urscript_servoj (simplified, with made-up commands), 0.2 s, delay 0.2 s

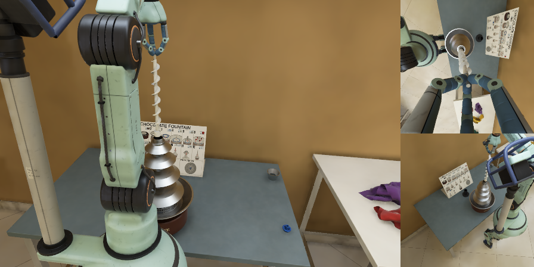R joints -2 -10 71 -1 108 36, 320 7 768, 13 -1 -99, 82 -56 11, 1, tips 0 -8 146, 7 5 146, -8 5 146. Torso joints 313. Base. Camera -509 -226 913, 88 7 -47, 10 -99 4
servoj([-0.0339, -0.1827, 1.2330, -0.0138, 1.8783, 0.6236])
rq_move(252)
set_thumb([0.000, -0.008, 0.146])
set_index([0.007, 0.005, 0.146])
set_middle([-0.008, 0.005, 0.146])
set_torso([0.313])
set_base([0.000, 0.000, 0.0000])

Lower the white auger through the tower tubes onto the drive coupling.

servoj([-0.0430, -0.1787, 1.2329, -0.0157, 1.8748, 0.6322])
rq_move(224)
set_thumb([-0.001, 0.009, 0.136])
set_index([-0.017, -0.010, 0.127])
set_middle([0.020, -0.007, 0.125])
